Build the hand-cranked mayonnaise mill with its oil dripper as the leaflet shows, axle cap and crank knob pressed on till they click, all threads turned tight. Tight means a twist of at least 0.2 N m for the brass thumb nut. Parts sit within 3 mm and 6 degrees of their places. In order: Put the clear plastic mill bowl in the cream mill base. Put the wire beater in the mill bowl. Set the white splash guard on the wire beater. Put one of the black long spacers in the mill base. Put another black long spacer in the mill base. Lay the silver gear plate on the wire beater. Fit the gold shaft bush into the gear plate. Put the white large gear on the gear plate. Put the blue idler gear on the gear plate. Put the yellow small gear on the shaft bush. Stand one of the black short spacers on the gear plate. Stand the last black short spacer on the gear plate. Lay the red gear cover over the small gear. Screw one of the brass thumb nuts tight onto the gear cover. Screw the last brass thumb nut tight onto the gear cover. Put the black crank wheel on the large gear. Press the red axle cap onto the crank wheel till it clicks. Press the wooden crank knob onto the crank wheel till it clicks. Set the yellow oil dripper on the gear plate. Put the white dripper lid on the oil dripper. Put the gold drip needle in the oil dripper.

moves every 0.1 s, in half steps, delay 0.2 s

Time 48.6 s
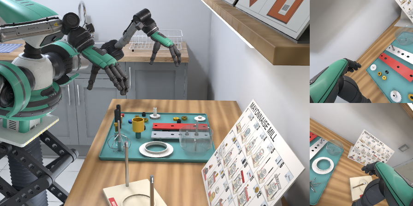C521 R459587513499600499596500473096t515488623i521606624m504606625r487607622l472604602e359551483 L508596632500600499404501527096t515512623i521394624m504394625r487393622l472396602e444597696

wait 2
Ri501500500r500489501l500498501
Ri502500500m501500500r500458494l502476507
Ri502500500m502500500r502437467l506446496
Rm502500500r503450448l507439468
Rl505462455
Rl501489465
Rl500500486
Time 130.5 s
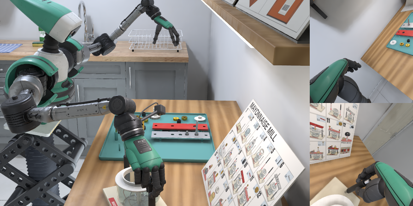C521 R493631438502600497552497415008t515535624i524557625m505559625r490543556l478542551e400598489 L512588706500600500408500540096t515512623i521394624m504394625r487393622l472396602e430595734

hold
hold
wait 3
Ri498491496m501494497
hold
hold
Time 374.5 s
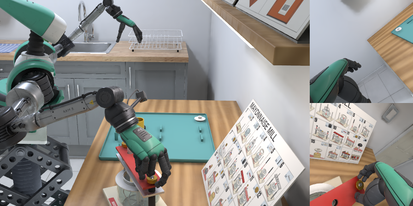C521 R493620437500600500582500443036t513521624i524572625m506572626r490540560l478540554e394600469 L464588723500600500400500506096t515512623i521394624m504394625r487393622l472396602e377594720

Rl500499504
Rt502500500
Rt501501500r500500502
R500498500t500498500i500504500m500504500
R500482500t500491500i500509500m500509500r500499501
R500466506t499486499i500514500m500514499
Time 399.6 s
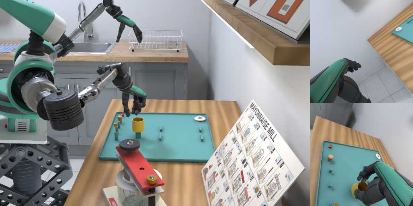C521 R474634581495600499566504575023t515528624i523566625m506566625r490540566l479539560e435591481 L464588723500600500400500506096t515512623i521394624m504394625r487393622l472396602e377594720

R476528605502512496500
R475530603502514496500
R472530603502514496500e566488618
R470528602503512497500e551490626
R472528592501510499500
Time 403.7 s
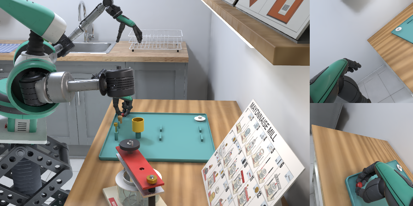C521 R461656631500600500581500559008t515535624i524557625m506557625r490541559l479540553e467589537 L464588723500600500400500506096t515512623i521394624m504394625r487393622l472396602e377594720

R539458436500502500500e483478418
R550460421i499493498r499501499l500501499e474480399
R553462412
R553462409
R549460408500502500500
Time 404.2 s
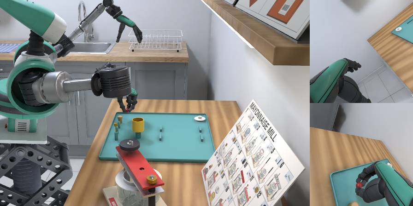C521 R467647622500600500581500559008t515535624i524558625m506557625r490542557l478541551e464585522 L464588723500600500400500506096t515512623i521394624m504394625r487393622l472396602e377594720

R548460406
R545460406500502500500e439506415
R543460405e435504421
R539462403499502501500
R534466400
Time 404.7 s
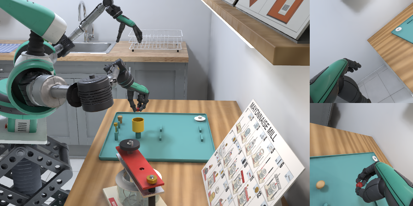C521 R481636596500600501582500558007t515535624i524557626m506557625r489542556l478542551e451586496 L464588723500600500400500506096t515512623i521394624m504394625r487393622l472396602e377594720

R528472397499502501500
R526474394500502500500
R523474394500502500500
R519474392500502500500
R514474393499502501500
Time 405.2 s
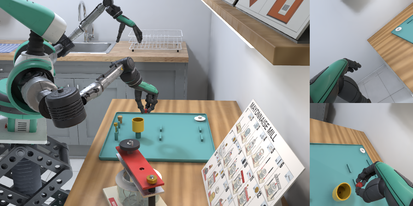C521 R489628570499600501582500557007t515535624i524557626m506557625r489542556l478542551e432591480 L464588723500600500400500506096t515512623i521394624m504394625r487393622l472396602e377594720

R510474391499502501500
R504474391499502501500
R502474391e441528486
R497474392500502500500e448528490
R493474391t503510497i498493497e455530495
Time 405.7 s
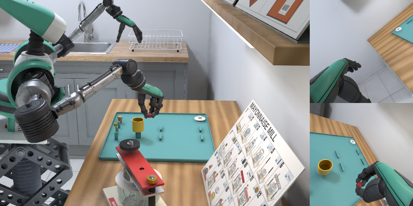C521 R492621542499600501583501555007t515535624i524557626m506557625r489542556l478542551e415597472 L464588723500600500400500506096t515512623i521394624m504394625r487393622l472396602e377594720

R489472392499502501500
R483476391499502501500
R479476393
R477476394499502501500
R475476394e480518502
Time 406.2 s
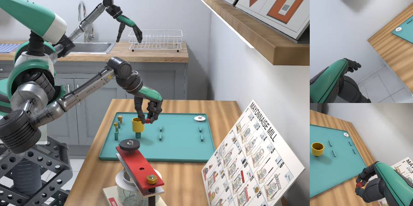C521 R489615515499600501584500554007t516535624i524557625m506557625r489542556l478542551e402604470 L464588723500600500400500506096t515512623i521394624m504394625r487393622l472396602e377594720

R472476394499502501500
R470480401
R469492409499502501500
R474496426499502501500
R480498445t501511497
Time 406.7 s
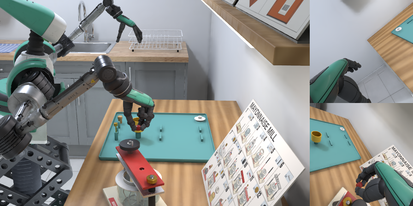C521 R482609488498600502585500553007t516535624i524557625m506557625r489542556l478542551e396608470 L464588723500600500400500506096t515512623i521394624m504394625r487393622l472396602e377594720

R488498468t500509497i498493498m501497499
Rt500507498i499494498m501498499
hold
Ri499495498
hold
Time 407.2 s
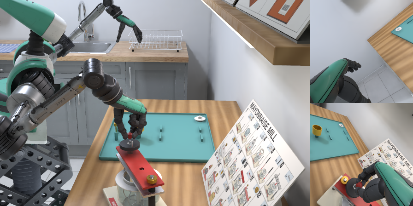C521 R478609476498600502585501552008t515534624i524557625m506557625r489542556l478542551e393608470 L464588723500600500400500506096t515512623i521394624m504394625r487393622l472396602e377594720

R500504500
R501512501
R501518501
R499516501t502508498
R497512500
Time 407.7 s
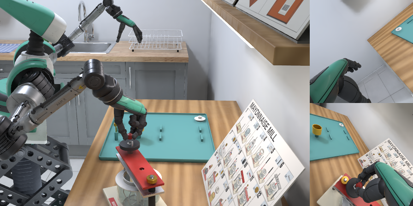C521 R478610476498600501585501553008t515534624i524557625m507557625r489542556l478542551e393609470 L464588723500600500400500506096t515512623i521394624m504394625r487393622l472396602e377594720

R500506500
hold
Rt502509497i498494498m500497499
Rt502510497
hold
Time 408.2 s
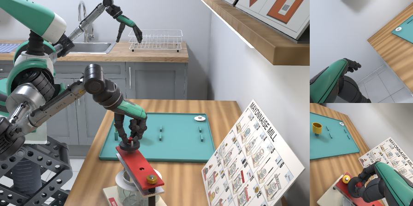C521 R478612476498600501585501552008t515534624i524557625m507557625r489542556l478542551e391609470 L464588723500600500400500506096t515512623i521394624m504394625r487393622l472396602e377594720

Rm499496499
hold
Ri499493498
Rt501507498i499495499m500498499
R499498501497500497500t500502500i500499500m501500500
